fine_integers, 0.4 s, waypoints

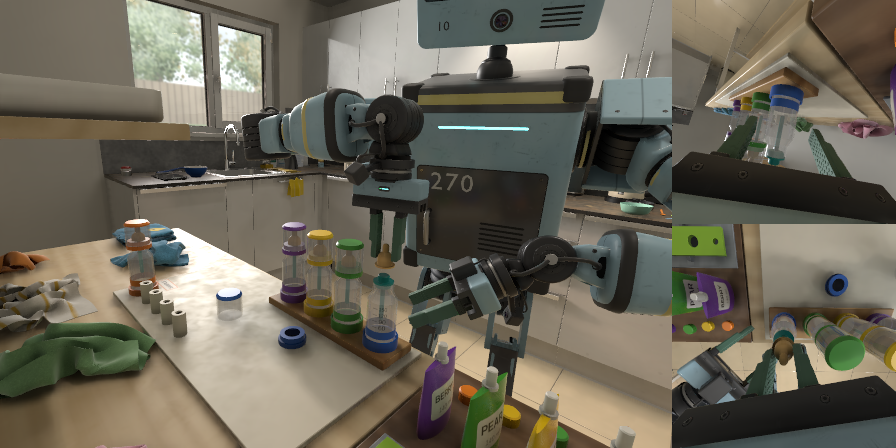R 387 -80 194, 1 1 -100, 0 -100 -1, 25. L 371 -24 101, 28 -81 -51, 95 33 0, 72. Base. Camera 907 128 380, -83 -49 -25, -51 86 3
38735,-8030,19377,-31341,69,-179,2524,37145,-2354,10101,12751,17845,-7208,7197,0,0,0

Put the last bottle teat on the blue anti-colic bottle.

38876,-7959,17415,-31323,-71,-56,2483,37141,-2345,10121,12743,17845,-7212,7197,5,2,0
